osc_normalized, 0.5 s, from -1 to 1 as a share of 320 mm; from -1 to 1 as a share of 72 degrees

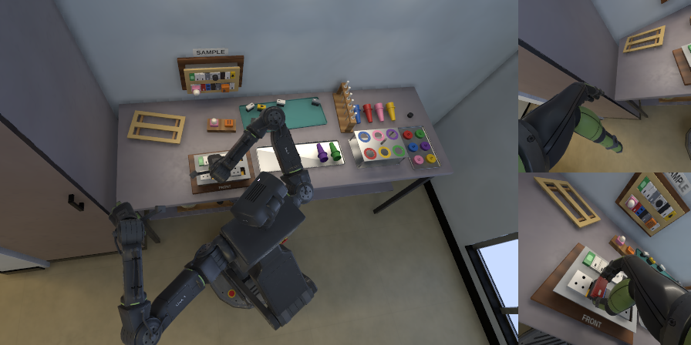R 374 -22 109, 1 1 -100, 88 -47 1, 39, tips 16 19 124, 23 73 126, 5 73 125, -10 43 56, -22 42 51. L 302 358 305, 0 0 -100, -100 0 0, 96, tips 15 12 123, 21 -106 124, 4 -106 125, -13 -107 122, -28 -104 102. Base. Camera -131 301 1377, 26 -35 -90, -63 -77 11

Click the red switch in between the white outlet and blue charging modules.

[0.003, -0.005, -0.002, 0.001, 0.004, 0.004, 0.50, -0.005, 0.000, 0.003, 0.000, 0.000, 0.000, 0.000, 0.000, 0.000, 0.000, 0.000, 0.000, 0.000, 0.000, 0.000, 0.000, 0.000, 0.000, 0.000, 0.000, 0.000, -1.00, 0.000, 0.000, 0.000, 0.000, 0.000, 0.000, 0.000, 0.000, 0.000, 0.000, 0.000, 0.000, 0.000, 0.000, 0.000, 0.000, 0.000, 0.000]
